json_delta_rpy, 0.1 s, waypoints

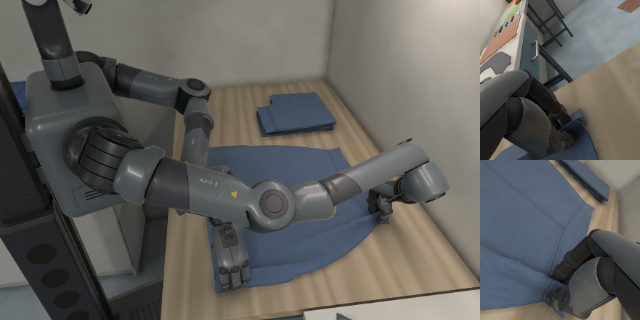R 678 -314 18, 1 2 -100, 26 97 2, 7, tips 17 32 124, 24 55 125, 6 56 125, -13 50 121. L 243 -317 18, 1 -1 -100, 16 99 -1, 8, tips 16 -31 124, 24 -56 126, 6 -55 125, -13 -52 122. Base. Camera 76 -790 705, 33 74 -58, 90 -44 -4

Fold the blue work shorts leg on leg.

{"right": {"position": {"x": 0.0, "y": 0.0, "z": -4.0}, "rotation": {"roll": -0.3, "pitch": 0.0, "yaw": 0.0}, "grip": 0.01, "thumb": {"thumb_x": -0.1, "thumb_y": 4.6, "thumb_z": -0.6}, "index": {"index_x": -1.0, "index_y": -7.0, "index_z": -1.0}, "middle": {"middle_x": 0.0, "middle_y": -5.0, "middle_z": 0.0}, "ring": {"ring_x": 0.7, "ring_y": -2.2, "ring_z": -0.8}}, "left": {"position": {"x": 0.9, "y": 1.8, "z": -4.0}, "rotation": {"roll": 0.3, "pitch": 0.1, "yaw": 0.1}, "grip": 0.00, "thumb": {"thumb_x": 1.0, "thumb_y": -7.0, "thumb_z": 0.0}, "index": {"index_x": -1.0, "index_y": 8.0, "index_z": -1.0}, "middle": {"middle_x": 0.0, "middle_y": 6.0, "middle_z": 0.0}, "ring": {"ring_x": 0.8, "ring_y": 4.3, "ring_z": -1.1}}, "base": {"forward": 0.1, "left": 0.0, "turn_left": 0.0}}
